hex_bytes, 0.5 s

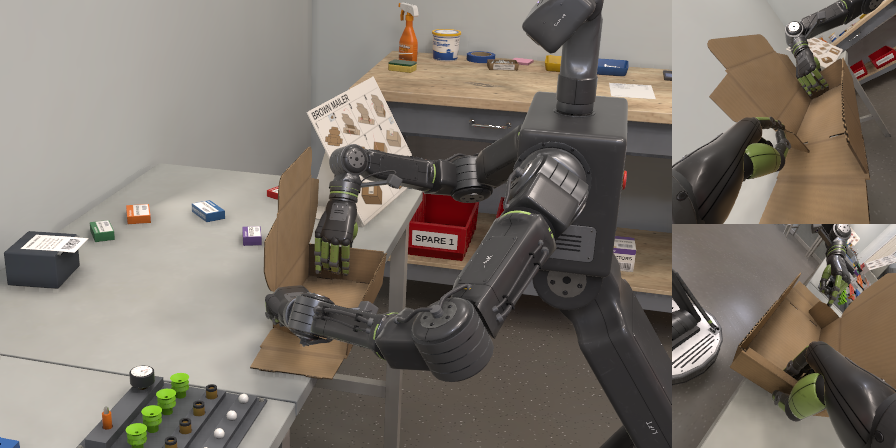R 27 821 1852, 1 100 9, -24 9 -97, 4, tips 16 32 123, 21 50 126, 4 51 125, -12 52 120, -28 87 110. L -64 811 1551, -14 87 47, 23 49 -84, 0, tips 33 -78 94, 29 -111 121, 5 -40 64, -10 -38 59, -22 -37 54. Base. Camera 1704, 0 36 93, 100 -1 0

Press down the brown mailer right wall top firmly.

80780F83D9127FD80CFFF8008008008008008008008008008008008008008008008018047FD800800800FFF800800800800800800800800800800800800800800800800800800
